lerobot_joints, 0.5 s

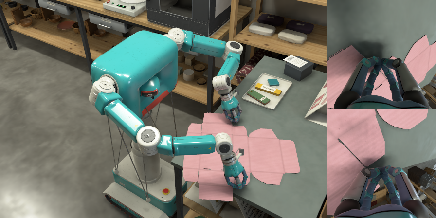R joints 74 29 -58 55 57 -71 84, 688 -187 26, 41 -1 -91, 64 -71 30, 0, tips 0 -6 123, 8 0 122, 0 6 123, -8 0 122. L joints 64 47 -64 115 51 -88 -57, 486 167 25, 42 1 -91, 64 71 30, 1, tips 0 7 123, 8 0 122, 0 -7 123, -8 0 123. Torso joints 368. Base. Camera 1015 -1046 1206, -48 59 -65, 80 59 -6
{"right_j1.pos": 74.4, "right_j2.pos": 29.1, "right_j3.pos": -58.0, "right_j4.pos": 54.8, "right_j5.pos": 56.8, "right_j6.pos": -71.4, "right_j7.pos": 84.4, "right_grip.pos": 0, "right_thumb_x.pos": 0.0, "right_thumb_y.pos": -6.5, "right_thumb_z.pos": 123.0, "right_index_x.pos": 8.3, "right_index_y.pos": 0.0, "right_index_z.pos": 122.3, "right_middle_x.pos": 0.0, "right_middle_y.pos": 6.2, "right_middle_z.pos": 122.9, "right_ring_x.pos": -8.3, "right_ring_y.pos": 0.0, "right_ring_z.pos": 122.3, "left_j1.pos": 64.5, "left_j2.pos": 47.5, "left_j3.pos": -64.1, "left_j4.pos": 115.2, "left_j5.pos": 50.7, "left_j6.pos": -87.6, "left_j7.pos": -56.8, "left_grip.pos": 1, "left_thumb_x.pos": 0.0, "left_thumb_y.pos": 7.1, "left_thumb_z.pos": 122.8, "left_index_x.pos": 7.7, "left_index_y.pos": 0.0, "left_index_z.pos": 122.3, "left_middle_x.pos": 0.0, "left_middle_y.pos": -7.1, "left_middle_z.pos": 122.9, "left_ring_x.pos": -7.7, "left_ring_y.pos": 0.0, "left_ring_z.pos": 122.6, "t1.pos": 368.0, "forward.pos": 0.0, "left.pos": 0.0, "turn_left.pos": 0.0}

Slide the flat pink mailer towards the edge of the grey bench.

{"right_j1.pos": 73.1, "right_j2.pos": 27.9, "right_j3.pos": -58.3, "right_j4.pos": 53.2, "right_j5.pos": 55.8, "right_j6.pos": -69.4, "right_j7.pos": 84.1, "right_grip.pos": 0, "right_thumb_x.pos": 0.0, "right_thumb_y.pos": 3.2, "right_thumb_z.pos": 117.6, "right_index_x.pos": -3.7, "right_index_y.pos": 0.0, "right_index_z.pos": 115.3, "right_middle_x.pos": 0.0, "right_middle_y.pos": -7.7, "right_middle_z.pos": 114.9, "right_ring_x.pos": 3.7, "right_ring_y.pos": 0.0, "right_ring_z.pos": 115.3, "left_j1.pos": 62.9, "left_j2.pos": 46.6, "left_j3.pos": -65.5, "left_j4.pos": 114.0, "left_j5.pos": 48.4, "left_j6.pos": -86.0, "left_j7.pos": -56.7, "left_grip.pos": 0, "left_thumb_x.pos": 0.0, "left_thumb_y.pos": 3.3, "left_thumb_z.pos": 121.7, "left_index_x.pos": 3.0, "left_index_y.pos": 0.0, "left_index_z.pos": 120.0, "left_middle_x.pos": 0.0, "left_middle_y.pos": -1.2, "left_middle_z.pos": 119.9, "left_ring_x.pos": -3.3, "left_ring_y.pos": 0.0, "left_ring_z.pos": 120.0, "t1.pos": 367.9, "forward.pos": 0.0, "left.pos": 0.0, "turn_left.pos": 0.0}
